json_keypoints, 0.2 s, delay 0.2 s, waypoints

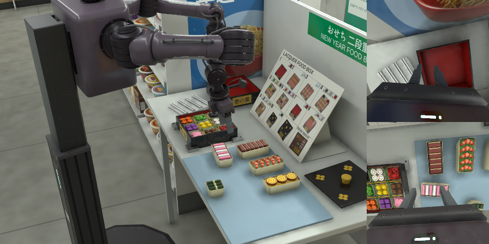R 415 -186 135, 16 -3 -99, -18 -98 0, 60. L 645 249 138, 10 20 -98, 89 -46 0, 30. Base. Camera -360 -1399 980, 39 78 -50, 88 -48 -6
{"right": {"points": [396.1, -182.9, 253.8, 422.4, -147.3, 135.4, 408.5, -225.7, 135.5]}, "left": {"points": [633.0, 225.1, 255.0, 667.3, 237.1, 137.9, 622.8, 260.2, 137.9]}, "base": [0.0, 0.0, 0.000]}

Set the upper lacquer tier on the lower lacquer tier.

{"right": {"points": [416.9, -276.4, 272.4, 450.6, -241.7, 155.3, 436.3, -321.2, 155.6]}, "left": {"points": [613.5, 210.3, 236.3, 641.9, 223.8, 117.8, 593.1, 235.1, 118.0]}, "base": [-0.1, -0.1, 0.000]}
